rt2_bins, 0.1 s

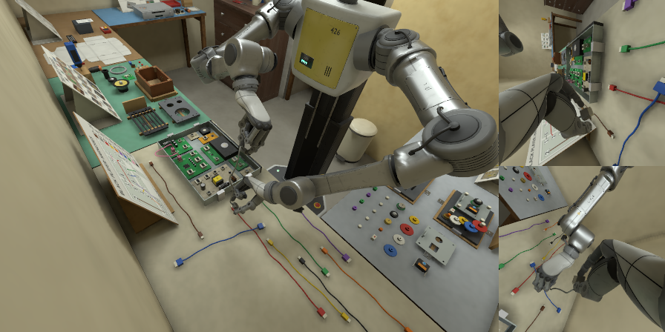R 587 151 327, 42 3 -91, -8 100 0, 5, tips 16 35 133, 18 64 135, 7 48 67, -11 47 60. L 636 179 120, 66 -25 -71, 42 91 6, 21, tips 14 -25 134, 16 -77 136, 7 -47 80, -11 -43 71. Base. Camera 896 491 760, -47 -48 -74, -77 63 7

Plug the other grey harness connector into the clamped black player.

0 128 128 128 128 128 128 255 128 128 128 128 128 128 128 128 128 128 128 128 128 128 128 128 128 128 221 129 126 128 128 130 128 128 128 128 128 128 128 128 128 128
